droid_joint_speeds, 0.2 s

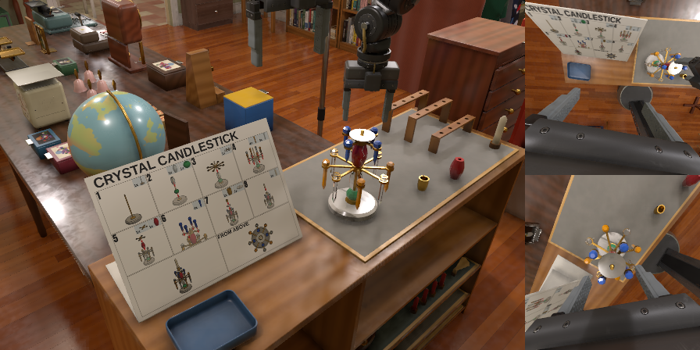R joints 107 -6 -114 77 -68 23 -132, 545 10 275, 0 0 -100, -81 -58 0, 78. L joints 138 23 -133 85 -74 45 121, 559 286 491, 0 0 -100, -34 -94 0, 110. Torso joints 838. Camera 132 850 728, 54 -63 -56, -76 -65 -1

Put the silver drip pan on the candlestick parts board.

[-0.02, 0.00, -0.01, -0.01, 0.01, -0.02, -0.01, 0.29, 0.00, -0.01, 0.00, 0.00, 0.00, 0.00, 0.00, 0.00, 0.000]
